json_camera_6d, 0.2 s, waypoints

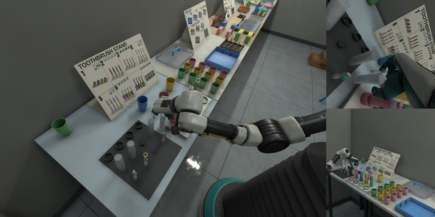R -1 33 687, 5 37 93, -93 -31 18, 30, tips 15 16 124, 15 77 126, 6 44 72, -10 39 62, -22 40 56. Base. Camera 643, 8 -65 -76
{"arm": {"position": [-0.001, 0.033, 0.687], "rotation": [-0.358, 0.872, -0.333, -0.932, -0.315, 0.178], "gripper": 0.030, "thumb": [0.015, 0.016, 0.124], "index": [0.015, 0.077, 0.126], "middle": [0.006, 0.044, 0.072], "ring": [-0.010, 0.039, 0.062], "little": [-0.022, 0.040, 0.056]}, "base": [0.000, 0.000, 0.000]}

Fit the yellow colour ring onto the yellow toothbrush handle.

{"arm": {"position": [-0.001, 0.029, 0.684], "rotation": [-0.358, 0.872, -0.333, -0.932, -0.315, 0.178], "gripper": 0.029, "thumb": [0.015, 0.017, 0.124], "index": [0.015, 0.077, 0.126], "middle": [0.006, 0.044, 0.073], "ring": [-0.010, 0.039, 0.064], "little": [-0.021, 0.040, 0.057]}, "base": [0.000, 0.000, 0.000]}
